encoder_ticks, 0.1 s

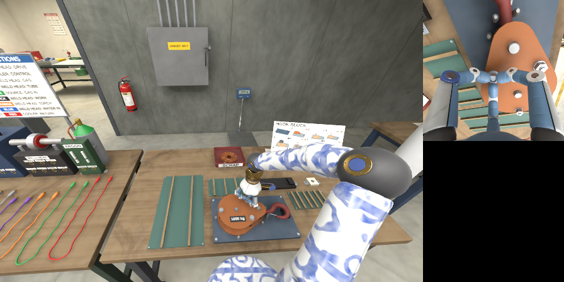R joints 51 37 58 120 -43 48 -106, 450 -23 76, 0 0 -100, -76 65 0, 12, tips 0 -14 132, 12 6 131, -12 6 131. Torso joints 577. Base. Camera 27 151 744, 80 0 -60, -1 -100 0
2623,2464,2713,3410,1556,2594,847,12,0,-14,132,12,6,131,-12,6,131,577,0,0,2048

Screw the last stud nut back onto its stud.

2573,2425,2642,3409,1619,2562,1139,0,0,-8,128,6,2,127,-5,2,126,576,0,0,2048
